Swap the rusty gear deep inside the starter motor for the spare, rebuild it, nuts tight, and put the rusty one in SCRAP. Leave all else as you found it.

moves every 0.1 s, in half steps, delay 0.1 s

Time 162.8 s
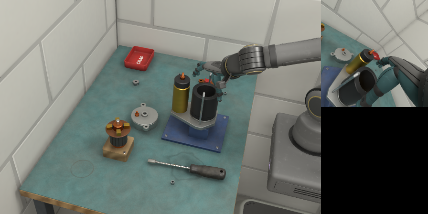C541 R545679481492599513446485582081t513482599i518596600m503597601e641616444

R499538502
R499538502
R499534502
R499524502
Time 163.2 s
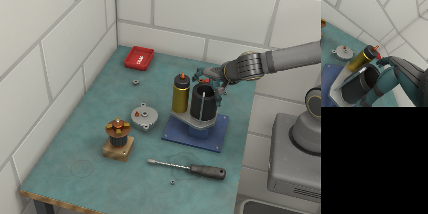C541 R545684481492599513446485582081t513482599i518596600m503597601e639616443

R499514502
hold
hold
hold
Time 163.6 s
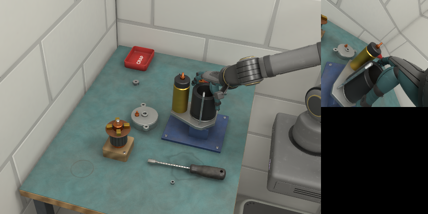C541 R545687481492599513446485582081t513482599i518596600m503597601e637616443

Rt498497499i500493504m500491504
Rt497504502i500478505m500478504
Rt499514505i500472505m500475503
Rt501524505i500494502m500478503
Rt503532505i499500501m500496500
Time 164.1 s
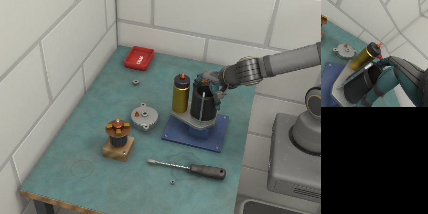C541 R545687481492599513446485583081t511484601i518582605m503581605e637616443

Rt504545504i499491501m500485500
Rt503538503i499479501m501480498
Ri500476501m501477498
Rt501534502i500478502m501475498
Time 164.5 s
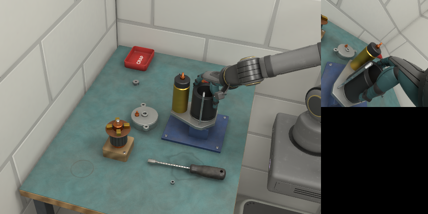C541 R545687481492599513446485582077t513495605i518586604m502584606e638616443

Rt500535501
Ri499480502
Rm501476498
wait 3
R497500503
R497496503
R497494503
R499492504
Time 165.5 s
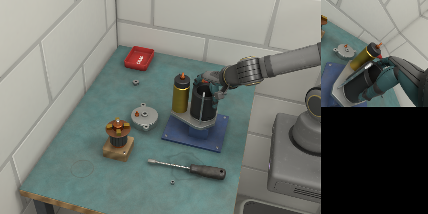C541 R545687481491599513446484582077t513495605i519585603m503583607e638616443

R499488504
R499484502
R499482502
hold
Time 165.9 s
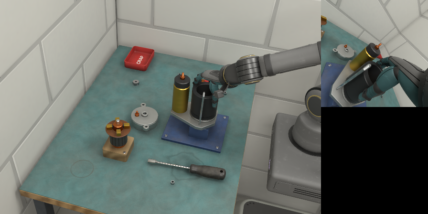C541 R545686481492599513446485583077t513495605i519585604m502583607e638616443

hold
hold
R500488500
hold
hold
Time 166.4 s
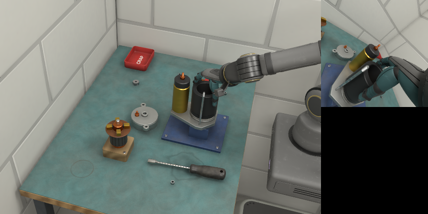C541 R545685481492599513446485583077t513495605i519585604m502583607e638616443

R499492502
R499492502
R499482502
R499470502
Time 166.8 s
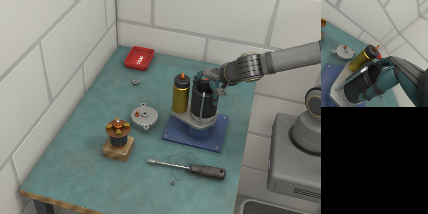C541 R545684481492599513446485582077t513495605i519585604m502583607e639616443

R499452502
R500436500
R499416502
R500398500
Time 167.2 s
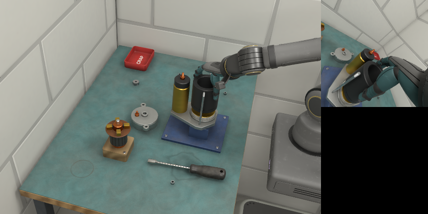C541 R545678481492599513446485583077t513495605i519585604m502583607e640616444

R499384502
R501378503500498500500
R500386506500496500500
R500402513500492500500
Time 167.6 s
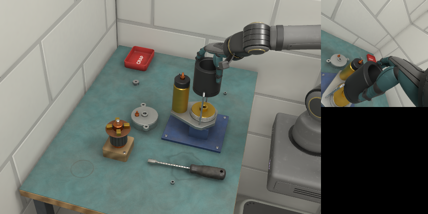C541 R545661481492599513445485582077t513495605i519585604m502583607e643616445

R495428526502482501500
R491452541502472501500
R487474557499460502500
R483486568499454502500
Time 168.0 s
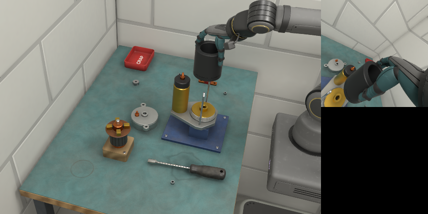C541 R544651485490599512437484576077t513495605i519585604m502583607e644615447

R483494575499450502500
R483498575499448502500
R483502575499448502500
R481506572501448503500
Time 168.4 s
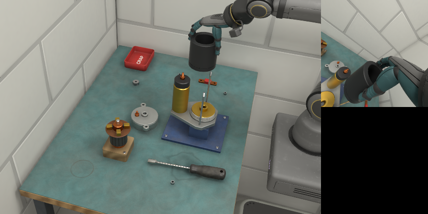C541 R541650496487599508419485557077t513495605i519585604m502583607e644614454

R484520566501454503500
R486538561502458501500
R487562557502462501500
R488584555502462501500
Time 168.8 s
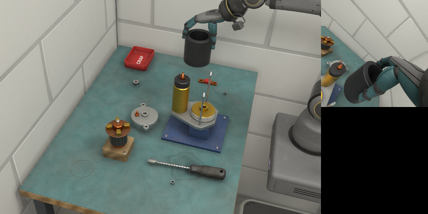C541 R538655506485599504408484535077t513495605i519585604m502583607e641612462

R487598557502460501500
R487606557501460503500
R486608559501458503500
R486610559501458503500
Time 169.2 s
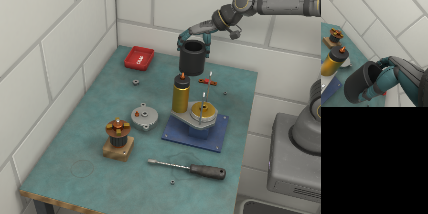C541 R536670514484599501402484515077t513495605i519585604m502583607e634611469

R486608561501458503500
R486606561501460503500
R487602557501462503500
R488596549501466503500
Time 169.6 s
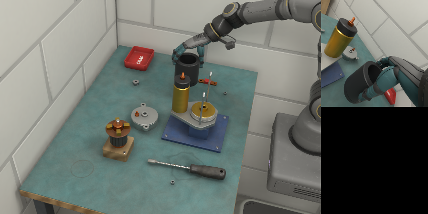C541 R534688523484599497402484493077t513495605i519585604m502583607e617613476

R492582538501472503500
R495568526
R499550515499490502500
R500534504
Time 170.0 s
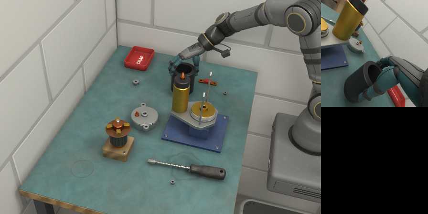C541 R532702529484599495404483479077t513495605i519585604m502583607e604620484

R502518501500498500500
hold
hold
hold
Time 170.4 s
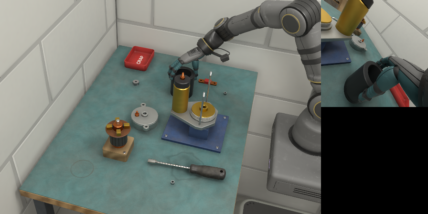C541 R532706529483598495404483478077t513495605i519585604m502583607e601622487

R500496500
hold
R498502499t500526502i499485502m501482499
Rt500509502i500495501m500494500
Rt500499500i500501500m500501500
Rt500499500i500501500m500501500
Rt501500500i500501500m500502500
Rt500501500i500501500m500502499
R500500500t500498499i500505500m500506497
Rt500492496i499511496m501512494
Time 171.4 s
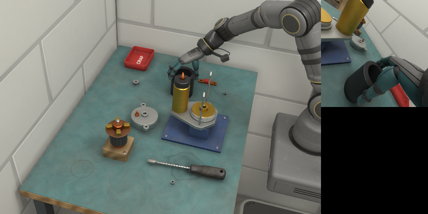C541 R532706529483598495404483478081t513490603i519588603m502586607e601622487

Rt500491495i499510496m501510495
Rt500495497i499503498m501506497
Rt501499499i499500499m501500500
Rt500501501i500499500
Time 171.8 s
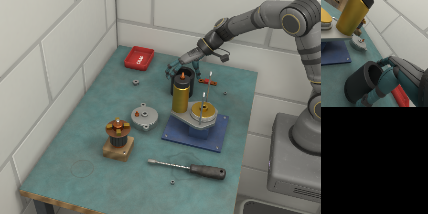C541 R532706529484599495404483478081t513482599i518596601m503597601e601622487

Ri500500499
Ri500500498
hold
hold
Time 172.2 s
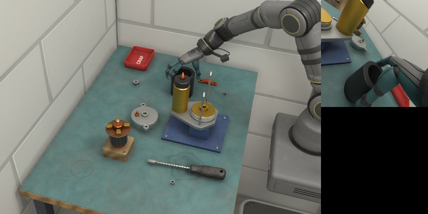C541 R532706529484599495404483478081t513483600i518595602m504595602e601622487

R500496500i500501499
R500478500
R500458500
R499442502
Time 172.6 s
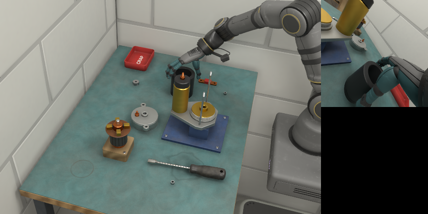C541 R532706529484599495404483478081t513483600i518595600m504595602e602622486

R499440502
R499454502
hold
hold
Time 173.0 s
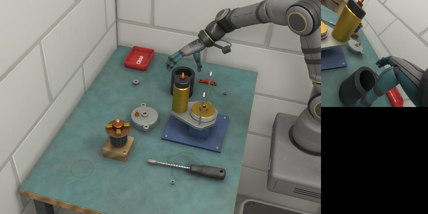C541 R532697529484599495404483478081t513483600i518595600m504595602e605619484

hold
hold
hold
R501478492500506500500t500507503i500498502m500495503
R503456480499514497500t500513504i500492504m500489503
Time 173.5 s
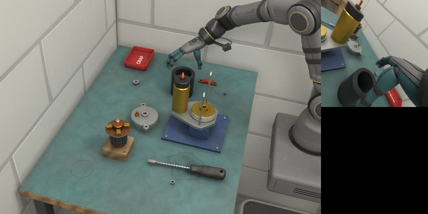C541 R532696529484599495404483478081t513483600i518595600m504595602e605619484

R508438462500526496500t500513504i500491505m500488503
R513432447498536495500t500510502i500489503m500489501
R516432435498544493500t500504501i500491502m500489501
R517434432497548492500i500490500m500488500
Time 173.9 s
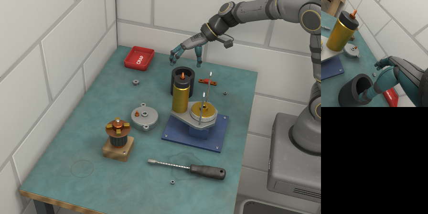C541 R533688525485599496402485488076t513496604i518586605m504583605e612615479

R517436432497550492500t500501500i500489500m500495500
R515434431498550493500t500502500i500496500m500495500
R515434433498550495500t500508500i500495500
R515434433498550495500t500504501i500497500m500498500
